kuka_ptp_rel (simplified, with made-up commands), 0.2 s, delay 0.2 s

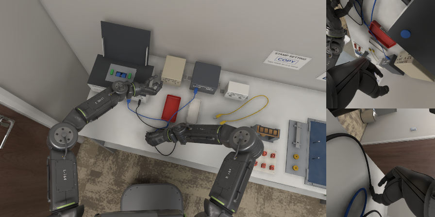R joints 95 35 -136 106 18 14 -2, 444 -27 27, 50 45 -74, -63 78 4, 12, tips 13 22 105, 13 57 106, 5 37 62, -8 34 56, -18 33 50. L joints 94 14 -119 63 13 26 -30, 672 -77 181, 77 -63 -9, 58 63 52, 14, tips 13 -21 104, 13 -58 106, 5 -36 62, -8 -34 55, -18 -33 50. Torso joints 762. Base. Camera 218 -74 1159, 31 -2 -95, -4 -100 1

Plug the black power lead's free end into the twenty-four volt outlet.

R: PTP_REL {A1 -0.58, A2 0.00, A3 0.20, A4 -0.24, A5 -0.12, A6 -0.07, A7 -0.24}
L: PTP_REL {A1 -0.03, A2 -0.03, A3 -0.01, A4 -0.09, A5 0.00, A6 0.06, A7 0.01}
